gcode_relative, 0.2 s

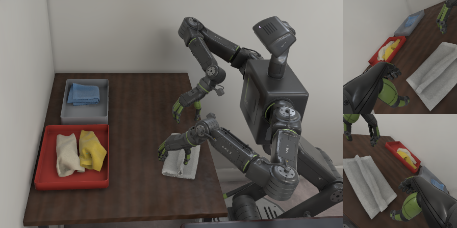R 348 -32 897, 4 4 -100, 98 18 5, 63, tips 15 8 125, 21 86 125, 4 86 125, -13 86 122, -28 88 109. L 428 217 898, 0 -7 -100, -86 51 -4, 63, tips 15 -8 125, 21 -86 125, 4 -86 125, -13 -86 122, -28 -89 109. Base. Camera 647 1441 1935, -13 -82 -56, -99 12 6

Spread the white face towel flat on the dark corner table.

T1 G91 G1 X-0.4 Y-2.5 Z4.1 A-0.3 B0.5 C0.9 S64.2
T2 G91 G1 X2.3 Y2.4 Z3.8 A0.4 B-0.2 C-0.6 S64.3
